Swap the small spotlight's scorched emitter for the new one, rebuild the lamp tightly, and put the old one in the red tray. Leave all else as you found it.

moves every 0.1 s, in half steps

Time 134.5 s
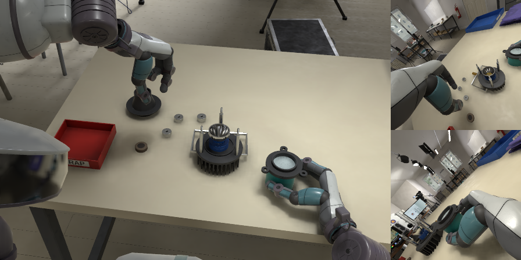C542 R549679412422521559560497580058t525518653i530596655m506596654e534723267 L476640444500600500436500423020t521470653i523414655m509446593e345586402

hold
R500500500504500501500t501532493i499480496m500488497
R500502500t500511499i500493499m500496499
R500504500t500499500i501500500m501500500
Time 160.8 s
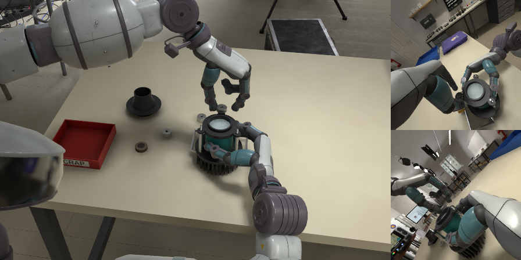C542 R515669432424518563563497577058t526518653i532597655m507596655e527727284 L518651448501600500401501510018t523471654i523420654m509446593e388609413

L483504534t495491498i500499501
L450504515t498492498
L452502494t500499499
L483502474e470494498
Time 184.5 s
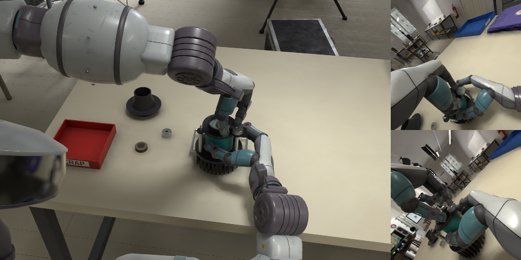C542 R515669432424518562563497578058t527518653i532597655m507596655e528727284 L519651427500600500438500422011t519463653i523418655m508446593e387584410

L516502470t501499500e517488497
L531506472t503502501
L534502472i500506499
L537502503t501502500i500508499
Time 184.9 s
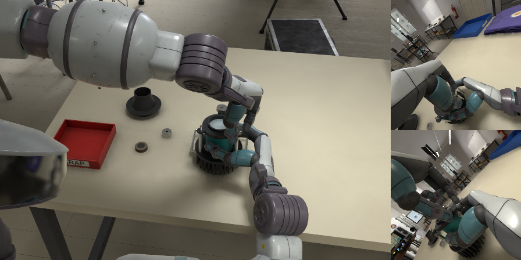C542 R515669432424518563563497577058t527518653i532597655m507596655e528726284 L524651422500600500438500422013t521465653i523416655m508446593e392582410

L541502538i500508499
L518504547i500502500
L487504532i500499500e484502501
L466502528i500498500e465500501
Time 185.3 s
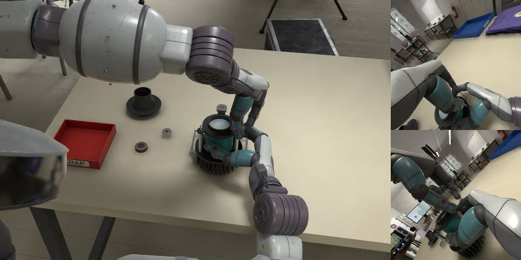C542 R515669432424518563563497578058t527519653i532597655m507597655e528726284 L526651428499600499438499422017t527470654i523420655m508446593e395584410

L463504528t495495499e462500501
L462506507t492492498e460496500
R500522503 L465502479t493490498
L487504465
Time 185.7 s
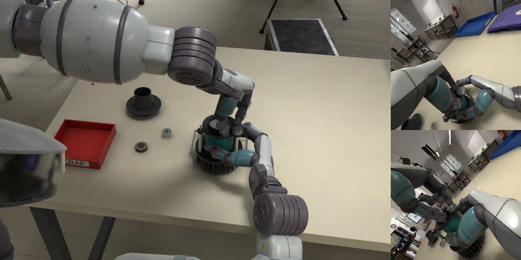C542 R515669432424518563563497578058t527519653i532597655m507596655e528726283 L519651427500600500438500422011t519464652i523418655m508446593e388583410

L514502475500498500500t501500500
L528504497499484501500t502502501
L527504510499474501500
L516502513499478501500i501506499
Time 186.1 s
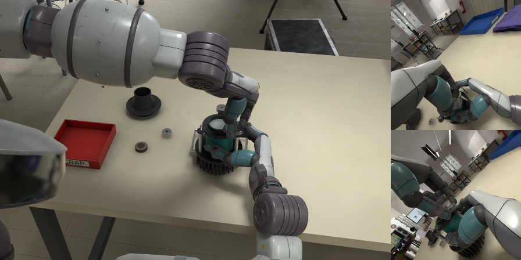C542 R515669432424518563563497577058t527518653i532597655m507596655e528726283 L523652426500600500448499415013t521465653i523418655m508446593e393583410

Li500502500
R500520503
Li500499500
hold
L500502503500502500500t500496500i500504500
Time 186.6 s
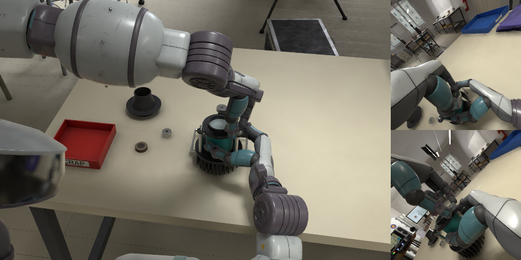C542 R515669432424518563563497577058t527518653i532597655m507596655e528726283 L523651427499600499449499414012t521465653i523419655m508446593e394583410

L499502501500506500500t501494500e493494499
L499502501500508500500t500499500i500504500
L501502501500510500500t500498499i500501499
L503502503500510500500t500491497i501509497m500500498
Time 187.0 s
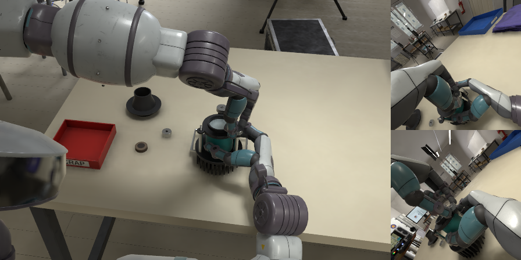C542 R515669432424518563563497577058t527518653i532597655m507596655e528727284 L523651426499600500444500417009t521463653i523422655m508446593e393582410

L503504503500510500500t502483495i503516495m500501496
L501502501499514499500t502478493i503520493
L501502501499522499500i503519494m500500496
L501502504500530500500t502480494m500500496
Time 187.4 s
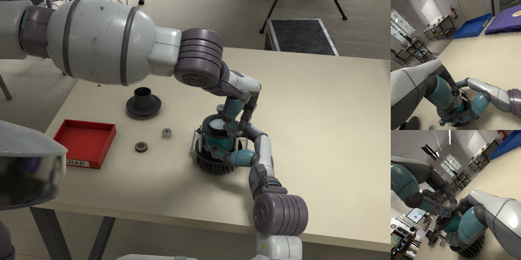C542 R515669432424518563563497577058t527518653i532597655m507596655e528727284 L523652426500600500434500424005t522461653i524423654m508446588e390584410

L501500504500532500500i503519494m500500496e480512503
L503502503499532499500m500500496
L503502503499532499500
L501502501499528499500m500500496
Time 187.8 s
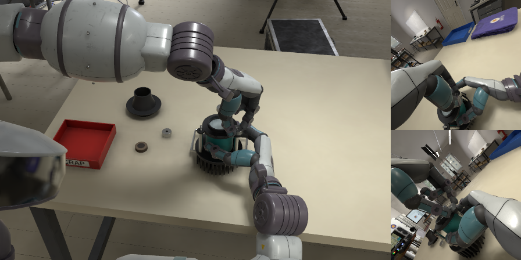C542 R515669432424518563563497577058t527518653i532597655m507596655e528727284 L523651427500600500419500441005t523461653i524424654m508446584e386587411

L501502501497520500500
L503502503500494500500t499480494m500499497
hold
Lm500499498
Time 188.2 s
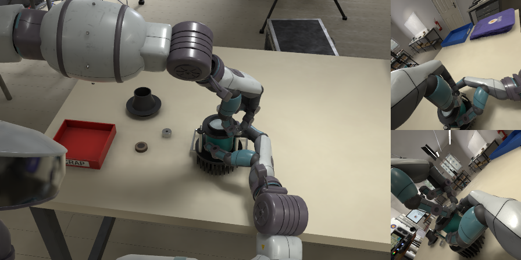C542 R515669432424518563563497577058t527519653i532597655m507597655e528727284 L523651426500600501420500441006t522461653i524424654m508445580e386588411

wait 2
Lt500487496i502513496
L501500504t500497499i501503499
Lt500501500i500499500m500500501
hold
Lt499500500i500499500
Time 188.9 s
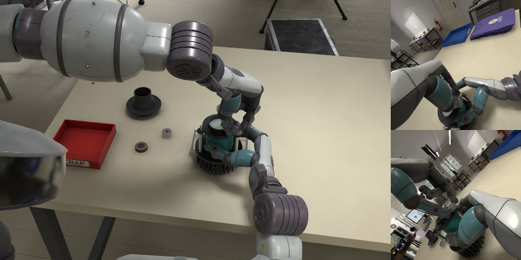C542 R515669432424518563563497577058t527518653i532597655m507596655e528727284 L523651427500600500420500441009t523463653i524422655m508445580e386588411

L501500501t499500500
L501486501t500503500i499497500
L500470503t500502500i500499500m500500502
L493456510500496500500t500504500i499496500e490470493
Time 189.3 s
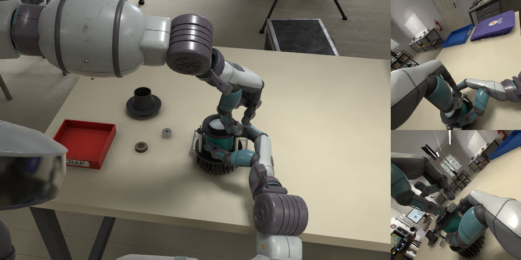C542 R515669432424518563563497577058t527518653i532597655m507596655e528727284 L523647427500600500420500440013t522466653i523420655m508445581e386587411

L480452520499490501500t499505500i499494500m500499505
L459462532499482501500m500500505
L439480546500478500500m500499505
L421502559500474500500t500501500m500500503e436492493
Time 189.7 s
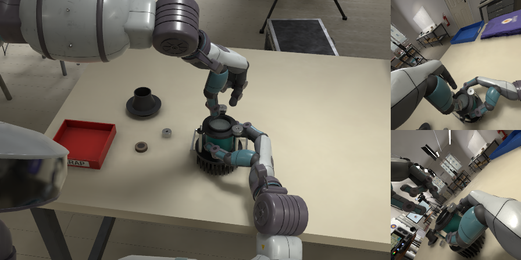C542 R515669432424518563563497577058t527518653i532597655m507596655e528727284 L513640433500600500428500431020t521470653i522414655m509444587e380582409

L411518569500470500500m500500503e434500493
L408532569499468501500m500500503e436506493
L411548566499468501500m500500503e438518494
L418560562499468501500m500500503e451520496
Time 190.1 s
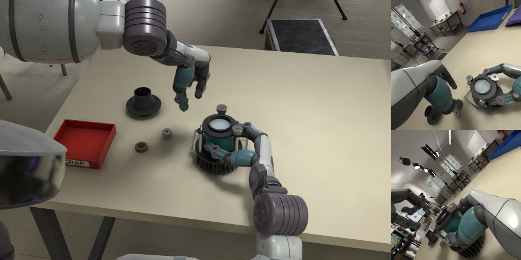C542 R515669432424518563563497577058t527518653i532597655m507596655e528726283 L495647446500600500445500417020t521470653i522414655m509445590e367583408

L423574556500468503500
L438582548501470501500m500500502
L449586539501472501500m500501502
L467584527501476501500e494538506
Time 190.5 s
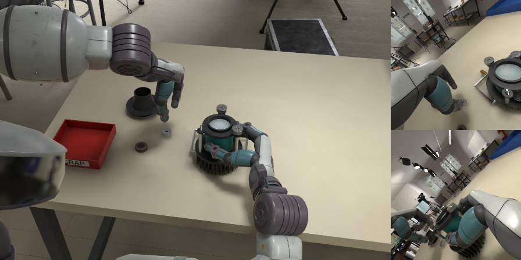C542 R515669432424518563563497577058t527518653i532597655m507596655e528727283 L482663455500600500463500407020t521470653i522414655m509446593e360591408

L480574517501480501500e506526506
L491558508500486500500
L497544506499490501500
L500526503499494501500
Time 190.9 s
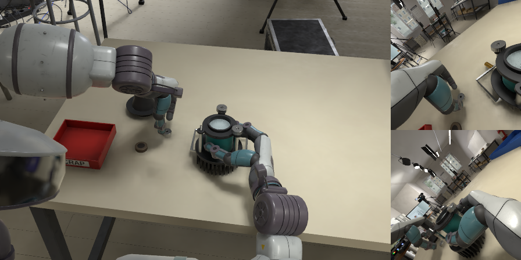C542 R515669432424518563563497577058t527518653i532597655m507596655e528726283 L480673457500600499472499404020t521470653i522414655m509446593e360596409

L503510503
hold
hold
L501518501
L501532501t500498500i500502500
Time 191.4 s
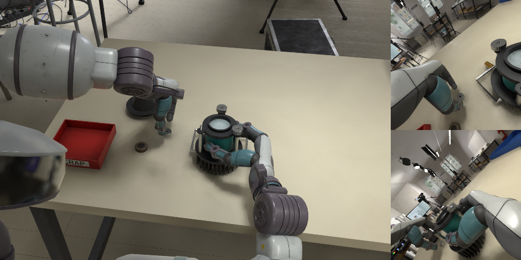C542 R515669432424518563563497577058t527518653i532597655m507596655e528726283 L480674457500600499473499404020t521470653i522414655m509446593e361597409

L501538501500500500500t500494500i501505500
L501530504t500491500i501508500e501510501
L503518503t500489500i501510500
Lt500499500i500501500
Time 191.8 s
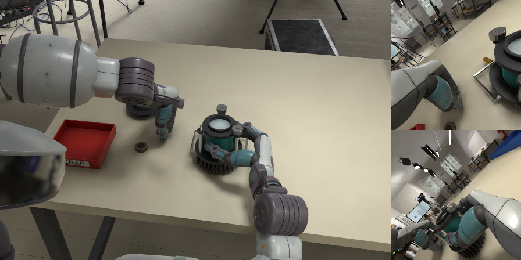C542 R515669432424518563563497577058t527518653i532597655m507596655e528726283 L480680457500600500473500404008t521462654i523421655m509446593e362600410

L501506501t501496499i501505499m500500498
Lt501493498i501508498m500501496
Lt501491497i502509497
Lt500491498i501510498m500500496
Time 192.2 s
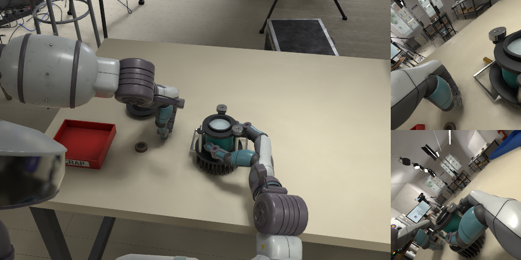C542 R515669432424518563563497577058t527518653i532597655m507596655e528726283 L480680457500600500473500404006t522460653i524422655m509447590e362600410

Lm500500496
Lm500500496
Lt501491498m500500496
L500496503499498501500
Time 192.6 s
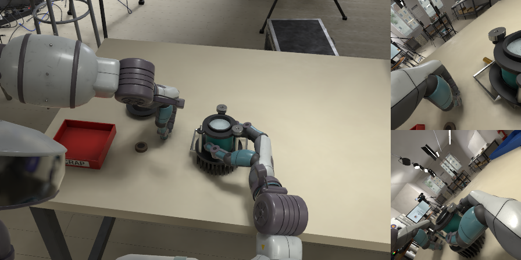C542 R515669432424518563563497577058t527518653i532597655m507596655e528726283 L480680457500600500473500404006t521461653i523423655m509446585e362600410

L501480501499494501500m500500496
L503456500500488500500
L507436496500482500500m500499497e516462499
L511422489500474500500e527450499
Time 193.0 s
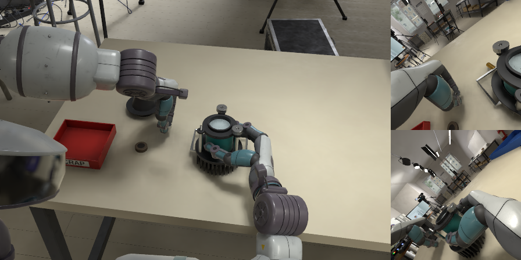C542 R515669432424518563563497577058t527518653i532597655m507596655e528726283 L480672456500600500480500402006t521461653i523423655m509446581e363596410

Re500502497 L521410476499466501500e541440499
L530406462500462503500m500499498e558440499
L543408446500460503500e571436497
L550422437500460503500e583440496
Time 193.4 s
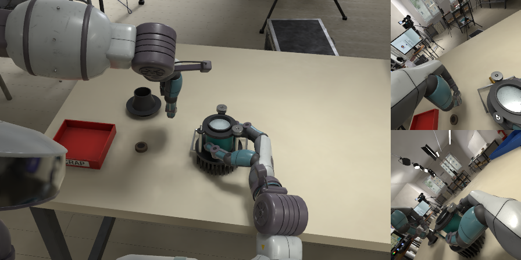C542 R515669432424518563563497577058t527518653i532597655m507596655e528726283 L486653449501600500505500400007t521461653i523423655m509444579e372584409

L554438430499462501500e588450495
L553458431497466503500
L548472438499470504500
L540486449500476503500
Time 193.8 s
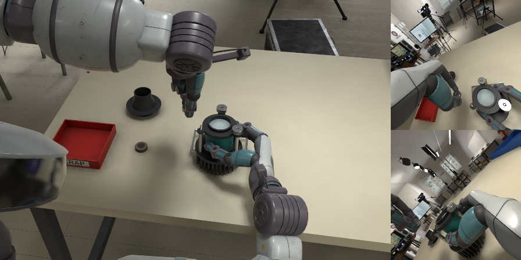C542 R515669432424518563563497577058t527518653i532597655m507596655e528727284 L496643435500600500529500404007t521461653i523423655m509444578e389576408

L530502462499482501500
L517508477499490501500
L507508493499496501500
hold
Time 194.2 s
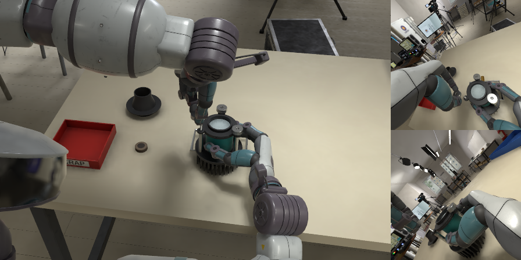C542 R515669432424518563563497577058t527518653i532597655m507596655e528727284 L499643429500600500537500407007t521461653i523423655m509444578e396576408

L503502503
hold
L503504503
L508514506t502491498
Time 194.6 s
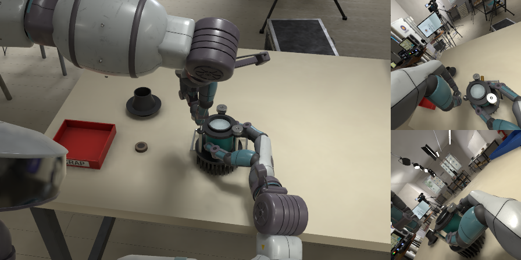C542 R515669432424518563563497577058t527518653i532597655m507596655e528727284 L500643429500600500537500407007t521461653i523423655m509444578e396576408

L514526506e516508501
L514530506e516508501
L510526504
L503522503
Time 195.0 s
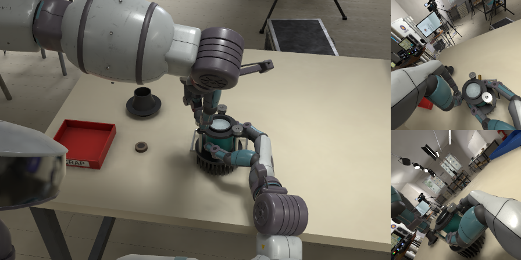C542 R515669432424518563563497577058t527518653i532597655m507596655e528726283 L502648429500600500537500407007t522461653i523423655m509444578e399578408

L501518501
L500516503
L503514503
L501510504
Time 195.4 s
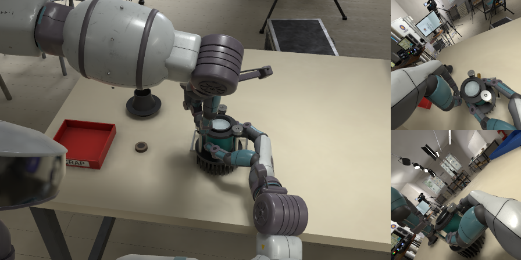C542 R515669432424518563563497577058t527518653i532597655m507596655e528726283 L502651429500600500537500407007t522461653i523423655m509444578e399580409

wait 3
L501506504t501495499i501504499
L500508506t501500500i500501500
Lt500501500i500499500
hold
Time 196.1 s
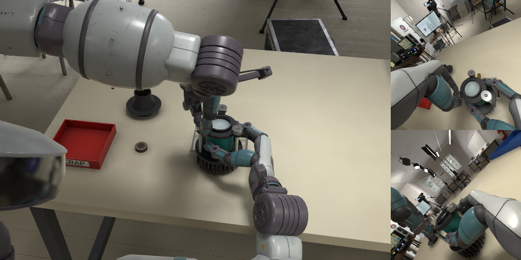C542 R515669432424518563563497577058t527518653i532597655m507596655e528727283 L502651429500600500537500407009t522463654i523422655m509444578e399580409

Lt500500499i500498500
L500504506t500499500i499500500
L496504516t500502500i499497500
L489502523t500503500i500497500
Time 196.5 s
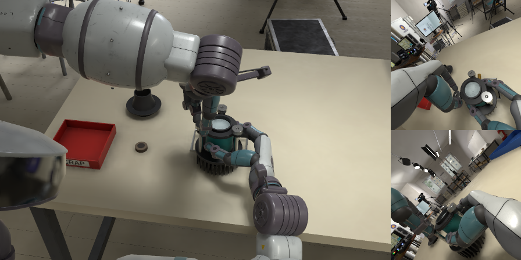C542 R515669432424518563563497577058t527518653i532597655m507596655e528727283 L501651431500600500537500407015t521468654i523420655m509444578e398581409

L476502518
L467504504t500497499
L483504474t499493499e487492499
L512504452t500492499e521490496
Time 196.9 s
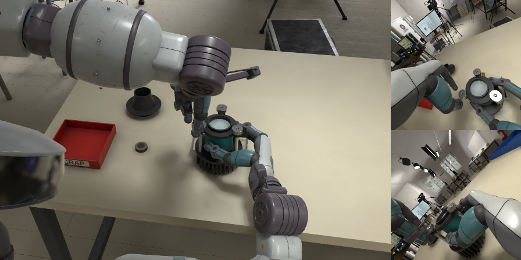C542 R515669432424518563563497577058t527518653i532597655m507596655e528727283 L497652428500600500537500407015t521467654i523418655m509444578e394580409

L533502468t500496499m500501504
L537502500t500499500m500502508
L537502520m500501508
L538504521i501505499m500500503
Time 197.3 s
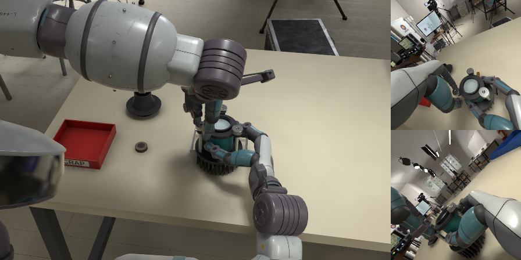C542 R515669432424518563563497577058t527518653i532597655m507596655e528726283 L504651427499600500538500407015t522465653i522414656m509446586e400580409

L520504534i501506499m500500502
L493502547i501506499m500500502e487500501
L474502534i501506499e470494501
L466504508i500501500m500500502
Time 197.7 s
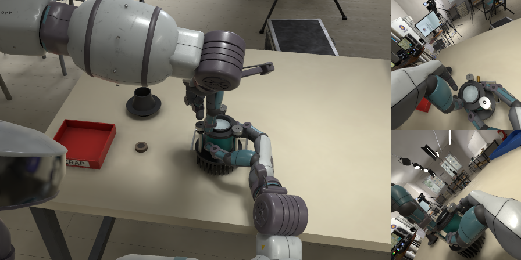C542 R515669432424518563563497577058t527518653i532597655m507596655e528726283 L503651433500600499537500407017t525470654i523420655m509446588e400580409

L462504496i499499500
L460504494t495493498
L480504474t495490498i500499500
L510502453t497489498
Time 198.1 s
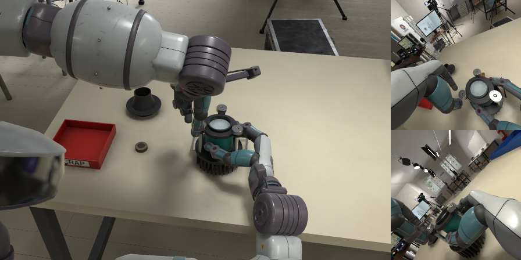C542 R515669432424518563563497577058t527518653i532597655m507596655e528727283 L497651428500600500537500407012t521465653i523419655m509446589e394580409

L533502468t499496499e534498497
L537502500t501501500m500499502e535494496
L537504520t501503501
L538504521m500500502
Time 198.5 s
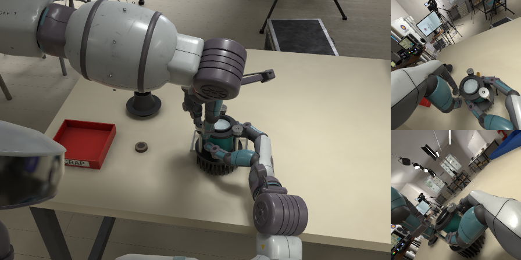C542 R515669432424518563563497577058t527518653i532597655m507596655e528726283 L504651427499600500538500407015t521465653i522414656m509446591e400580409

L518504533i501506499
L493502547500500500500i501506499
L474502534i501507499
L467504507i500501500
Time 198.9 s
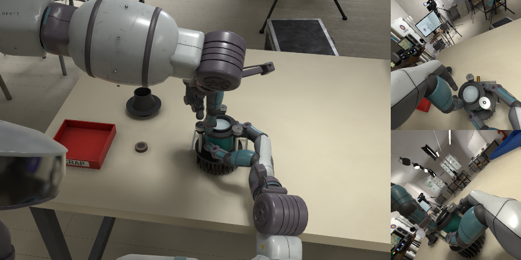C542 R515669432424518563563497577058t527518653i532597655m507596655e528726283 L503651433500600500538500407016t524470654i523421655m509446591e400581409

L460504494t499495499i500499500e456492501
L459506493t496493498
L480504474t495490498i500498500
L512504455t497490498
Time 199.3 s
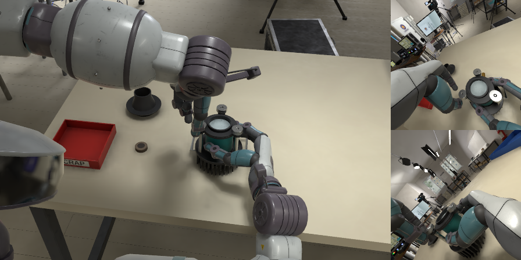C542 R515669432424518563563497577058t527518653i532597655m507596655e528726283 L497651428500600500538500407012t521465653i523419655m509446592e394580409

L533502468t499496499m500500501
L537502500t501501500e534500497
L537502520t501503501e533496496
L538504521i501505500
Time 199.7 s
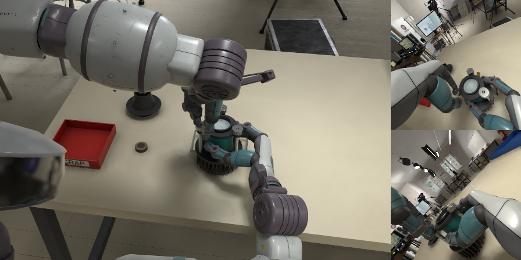C542 R515669432424518563563497577058t527518653i532597655m507596655e528727284 L504651427499600500538500407014t521465653i522414655m509446592e400580409

L520502534i501506499
L493504547i501507499
L473502535i501507499
L466504506i500501500
